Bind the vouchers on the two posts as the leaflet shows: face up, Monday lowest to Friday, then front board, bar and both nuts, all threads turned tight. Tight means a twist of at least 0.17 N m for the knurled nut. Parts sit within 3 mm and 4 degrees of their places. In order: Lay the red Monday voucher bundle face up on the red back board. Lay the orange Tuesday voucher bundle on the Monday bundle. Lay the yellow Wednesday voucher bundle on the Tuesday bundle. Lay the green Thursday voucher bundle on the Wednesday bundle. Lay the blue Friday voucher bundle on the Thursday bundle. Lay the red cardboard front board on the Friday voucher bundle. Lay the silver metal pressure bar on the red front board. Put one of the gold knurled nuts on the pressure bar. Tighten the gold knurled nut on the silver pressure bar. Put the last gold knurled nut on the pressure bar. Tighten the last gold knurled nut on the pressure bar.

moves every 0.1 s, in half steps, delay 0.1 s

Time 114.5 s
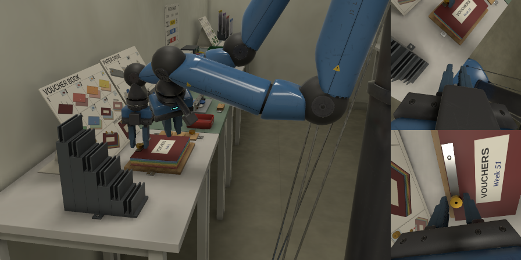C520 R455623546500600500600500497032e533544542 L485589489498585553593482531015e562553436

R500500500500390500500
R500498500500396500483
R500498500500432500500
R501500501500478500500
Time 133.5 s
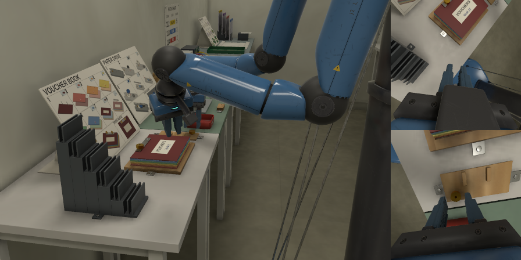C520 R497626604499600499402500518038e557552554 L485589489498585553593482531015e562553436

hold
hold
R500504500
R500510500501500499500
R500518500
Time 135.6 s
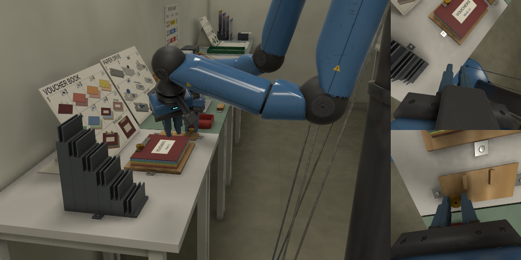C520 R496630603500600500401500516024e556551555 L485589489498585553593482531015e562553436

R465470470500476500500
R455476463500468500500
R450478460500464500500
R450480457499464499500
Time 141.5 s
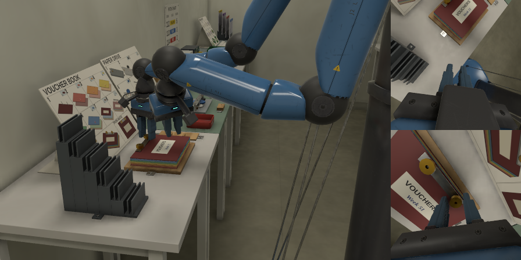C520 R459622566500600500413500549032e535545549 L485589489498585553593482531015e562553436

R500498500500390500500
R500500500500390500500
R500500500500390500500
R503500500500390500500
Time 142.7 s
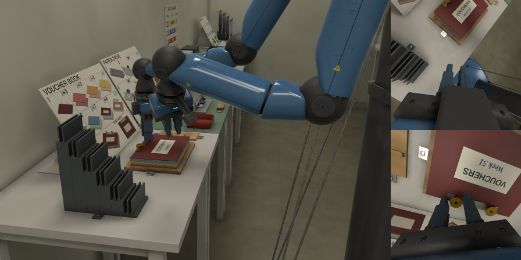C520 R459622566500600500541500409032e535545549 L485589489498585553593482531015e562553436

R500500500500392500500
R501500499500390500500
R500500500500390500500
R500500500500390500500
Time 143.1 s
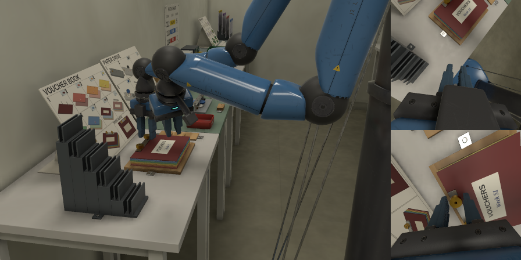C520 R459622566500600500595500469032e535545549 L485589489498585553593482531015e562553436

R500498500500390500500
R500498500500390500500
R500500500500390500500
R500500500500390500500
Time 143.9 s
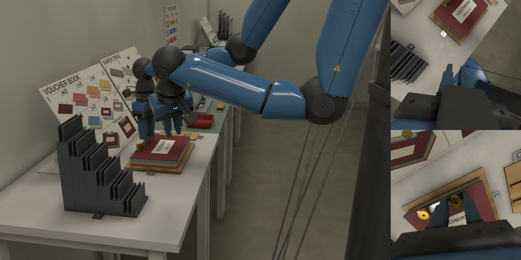C520 R459622566500600500543500590032e535544549 L485589489498585553593482531015e562553436

R501500501500586500500
R500500500500606500500
R500500500500610500500
R500500500500610500500
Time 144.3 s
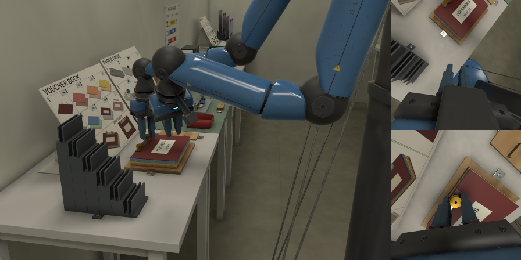C520 R459622566500600500588500548023e535544549 L485589488498585553593482531015e562553436

R501500501501610501490
R501500501501610501500
R500500500500610500500
R500500500500610500500
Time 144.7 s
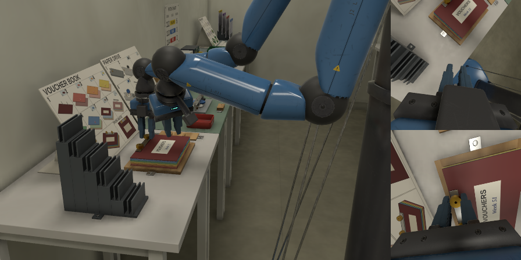C520 R459622566500600500595500467023e535545548 L485589488498585553593482531015e562553436

R500500500500610500500
R501500501500610500500
R501500501500610500500
R501500501500610500500
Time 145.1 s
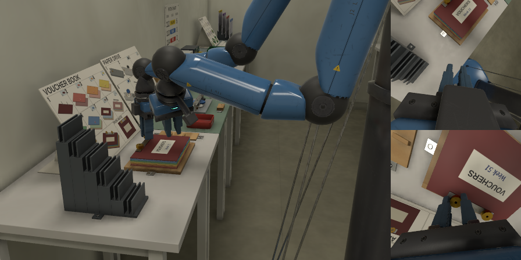C520 R459622566500600500539500408023e535545549 L485589489498585553593482531015e562553436

R500500500500610500500
R500500500500610500500
R500500500500610500500
R500500500500610500500
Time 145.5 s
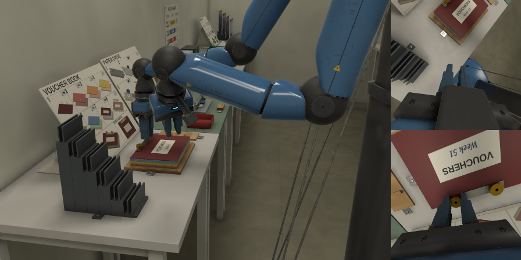C520 R459622566500600500459500409023e534544549 L485589489498585553593482531015e562553436

R500500500501610501500
R500500500501610501500
R500500500500610500500
R500500500500610500500
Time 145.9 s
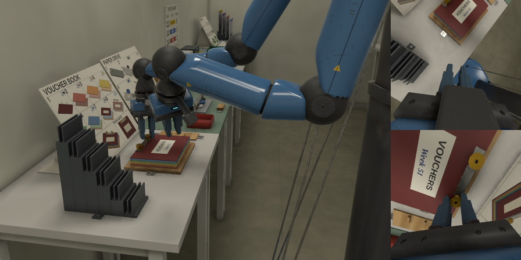C520 R459622566500600501405500470023e535545549 L485589489498585553593482531015e562553436

R500500500500610500500
R500500500500610500500
R500500500501610501500
R500500500501608501500
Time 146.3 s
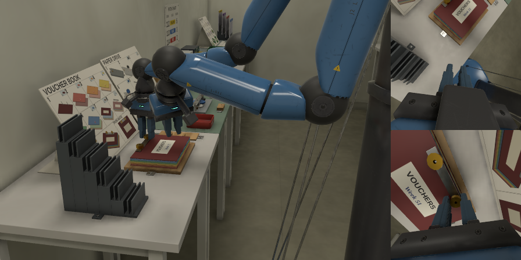C520 R459622566500600500414500550023e534544549 L485589489498585553593482531015e562553436

R500500500500608500500
R500500500500610500500
R500500500500604500510
R500500500501568501500
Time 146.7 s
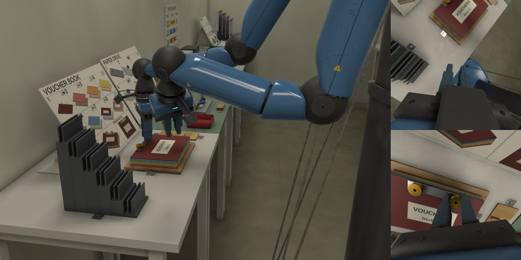C520 R459622566500600500478500598023e534544549 L485589489498585553593482531015e562553436

R500500500501530501500
R500500500500510500500
hold
hold
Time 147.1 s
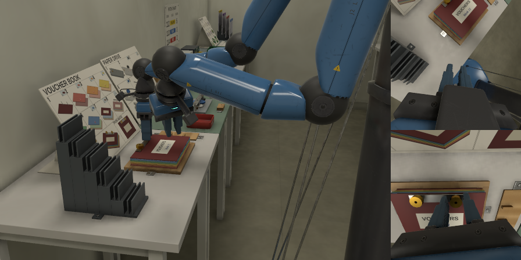C520 R459622566500600500501500600033e534544549 L485589489498585553593482531015e562553436

hold
hold
R503500500500452500500
R503500500500406500500
R500498500500392500500
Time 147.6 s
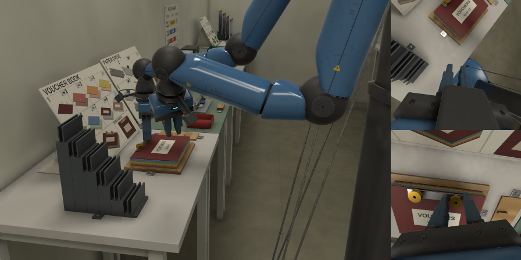C520 R459622566500600500477500597033e535544549 L485589489498585553593482531015e562553436

R499498501500390500500
R500500500500390500500
R500500500500390500500
R500500500500390500500
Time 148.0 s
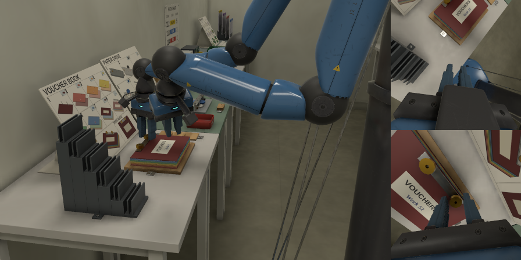C520 R459622566500600501412500548033e535545549 L485589489498585553593482531015e562553436

R500498500500390500500
R501498499499390499500
R500500500499390499500
R500500500500390500500
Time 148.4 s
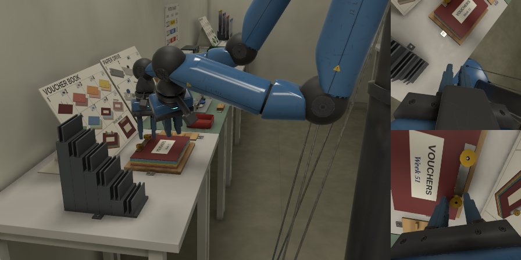C520 R459622566500600500406500467033e535545549 L485589489498585553593482531015e562553436

R500500500500390500500
R500500500500390500500
R500498500500390500500
R501498499500390500500
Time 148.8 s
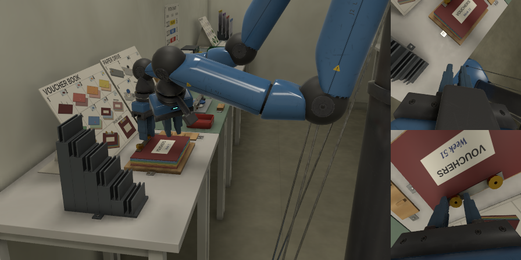C520 R459622566500600500461500408033e535544549 L485589489498585553593482531015e562553436

R501500499500390500500
R500500500500388500500
R500500500500390500500
R500498500500390500500
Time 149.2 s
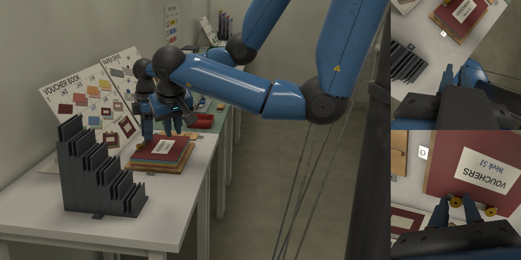C520 R459622566500600500543500410033e535545549 L485589489498585553593482531015e562553436

R500500500500390500500
R500500500500390500500
R500498500500390500500
R501498501500390500500
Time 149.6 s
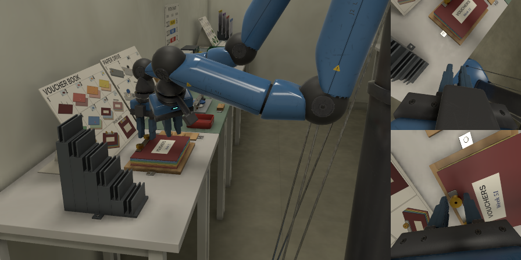C520 R459622566500600500596500471033e534544549 L485589489498585553593482531015e562553436

R500500500500390500500
R500500500500390500500
R500500500500396500483
R500500500500432500500
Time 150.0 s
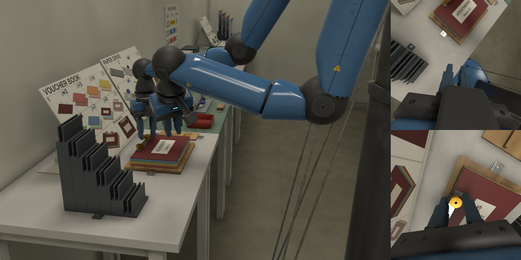C520 R459622566500600500586500551033e534544549 L485589489498585553593482531015e562553436

R500500500500478500500
R501498499501536501500
R501498499501586501500
R501500499500608500500
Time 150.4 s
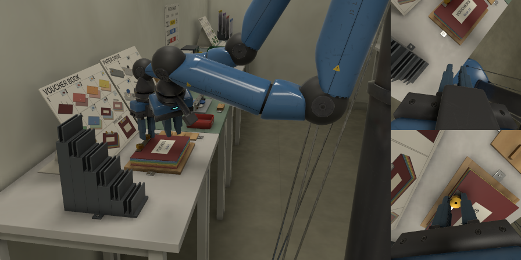C520 R459622566500600501587500550023e535545549 L485589489498585553593482531015e562553436

R500500500500610500500
R500500500500610500490
R500500500500610500500
R500500500500610500500
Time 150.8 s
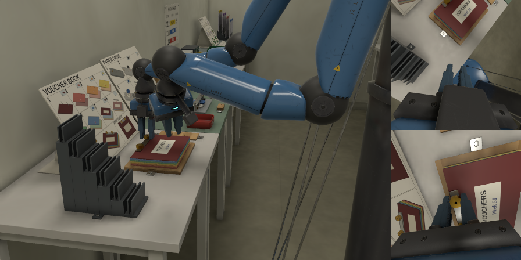C520 R459622566500600501595500469023e534544549 L486589489498585553593482531015e562553436

R500500500500610500500
R500500500501612501500
R500500500501612501500
R500500500500610500500
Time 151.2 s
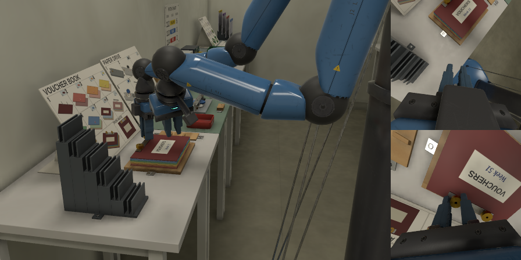C520 R459622566500600500541500409023e534544549 L485589489498585553593482531015e562553436

R500500500500610500500
R500500500501610501500
R500500500501610501500
R500500500500610500500
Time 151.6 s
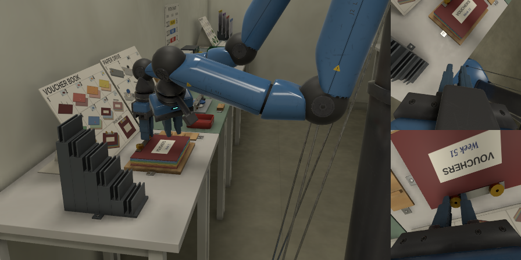C520 R459622566500600500459500409023e534544549 L485589489498585553593482531015e562553436

R500500500500610500500
R500500500500610500500
R500500500500610500500
R500500500500610500500
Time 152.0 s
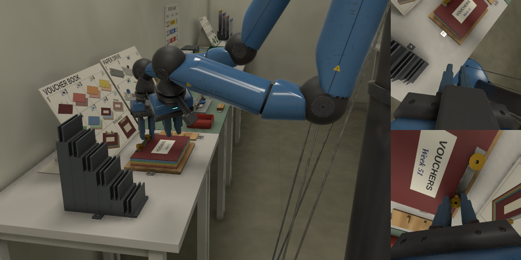C520 R459623566500600500405500468023e534544549 L485589489498585553593482531015e562553436

R500500500500610500500
R500500500501610501500
R500500500501612501500
R500500500500610500500
